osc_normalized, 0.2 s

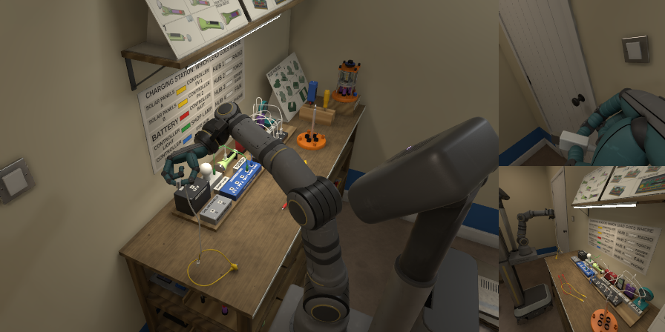R 419 45 498, -36 79 -50, 91 41 0, 1, tips 14 28 91, 16 46 93, 6 38 52. Base. Camera 5 508 1002, 36 -72 -60, -89 -45 0

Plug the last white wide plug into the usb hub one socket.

[0.000, 0.000, 0.000, 0.000, 0.000, 0.000, 1.00, 0.000, 0.000, 0.000, 0.000, 0.000, 0.000, 0.000, 0.000, 0.000, 0.000, 0.000, 0.000]
